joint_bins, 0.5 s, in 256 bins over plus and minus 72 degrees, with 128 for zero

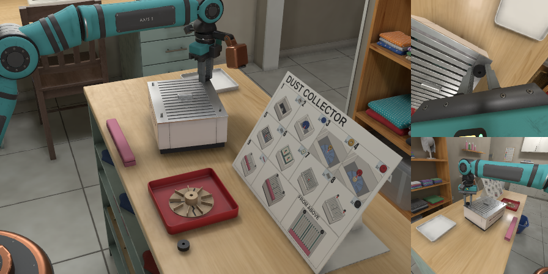R joints 20 22 68 0 90 62, 832 -277 130, 0 0 -100, 99 14 0, 27. Camera -144 -1240 775, 60 59 -54, 70 -71 1

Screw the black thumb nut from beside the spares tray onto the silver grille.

128 128 128 128 128 222 85
